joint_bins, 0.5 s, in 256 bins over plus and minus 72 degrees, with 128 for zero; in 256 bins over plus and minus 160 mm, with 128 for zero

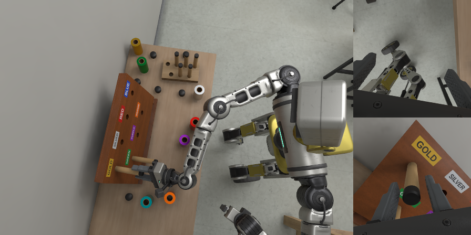R joints 94 -13 -103 52 28 -78 39, 670 53 272, 91 -27 -31, 9 -60 79, 42. L joints 84 79 -77 136 94 -96 104, 300 280 181, 0 0 -100, 73 -68 0, 110. Torso joints 409. Base. Camera 512 81 1228, -3 -23 -97, -99 13 0

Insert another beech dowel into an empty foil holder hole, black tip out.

135 146 134 172 138 104 137 104 128 128 128 128 128 128 128 255 129 128 128 128
